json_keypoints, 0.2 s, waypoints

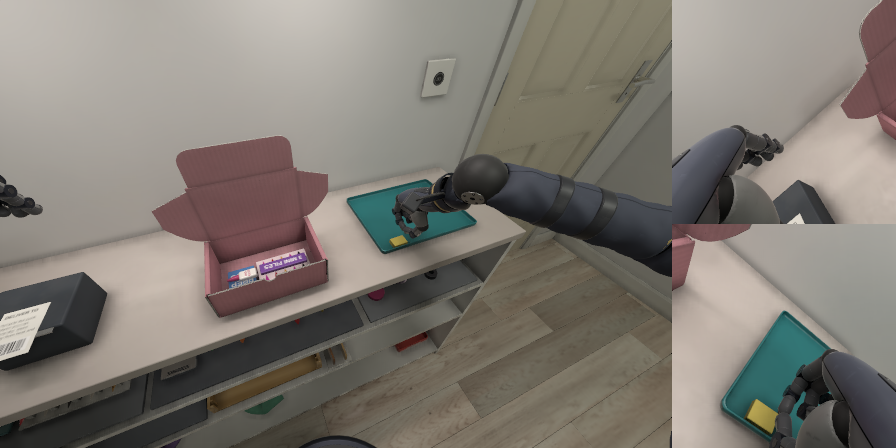R 528 -195 873, 0 0 -100, 95 32 0, 0, tips 18 39 107, 20 52 108, 6 43 74, -10 40 66, -21 39 60. L 365 368 1064, 0 0 -100, -98 -17 0, 96, tips 15 12 123, 21 -106 124, 4 -106 125, -13 -107 122, -28 -104 102. Base. Head -5 43. Camera 133 -8 1274, 73 -6 -68, -8 -100 0
{"right": {"points": [528.2, -194.8, 992.9, 519.0, -198.3, 872.9, 537.9, -191.8, 872.9], "thumb": [17.5, 39.5, 107.2], "index": [19.5, 51.5, 108.1], "middle": [6.1, 43.2, 74.2], "ring": [-9.7, 40.5, 66.0], "little": [-21.2, 39.2, 59.8]}, "left": {"points": [364.9, 367.9, 1184.2, 307.9, 357.5, 1064.2, 422.2, 377.6, 1064.2], "thumb": [15.1, 12.0, 123.1], "index": [21.1, -105.7, 124.2], "middle": [4.0, -106.2, 125.3], "ring": [-12.5, -106.9, 121.6], "little": [-28.1, -104.4, 102.2]}, "base": [0.0, 0.0, 0.000], "head": [-0.079, 0.746]}

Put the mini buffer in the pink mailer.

{"right": {"points": [528.1, -193.2, 993.7, 519.0, -197.0, 873.7, 538.0, -190.5, 873.7], "thumb": [17.6, 41.5, 105.2], "index": [19.5, 48.5, 106.1], "middle": [6.1, 43.2, 72.2], "ring": [-9.7, 40.5, 64.0], "little": [-21.2, 39.2, 57.8]}, "left": {"points": [364.6, 368.4, 1183.3, 307.6, 358.0, 1063.3, 421.8, 378.1, 1063.3]}, "base": [0.2, 0.0, 0.001]}
